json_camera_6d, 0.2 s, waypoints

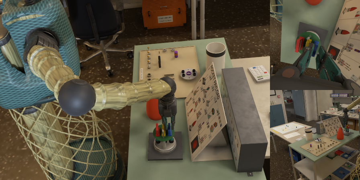R 160 157 1555, 12 73 67, 99 -4 -14, 18. Base. Camera 1349, -13 -73 -67
{"arm": {"position": [0.160, 0.157, 1.555], "rotation": [0.070, -0.678, 0.732, 0.990, -0.044, -0.136], "gripper": 0.018}, "base": [0.000, 0.000, 0.000]}

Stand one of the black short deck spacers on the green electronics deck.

{"arm": {"position": [0.154, 0.127, 1.535], "rotation": [0.074, -0.676, 0.733, 0.989, -0.044, -0.141], "gripper": 0.018}, "base": [0.000, 0.000, 0.000]}
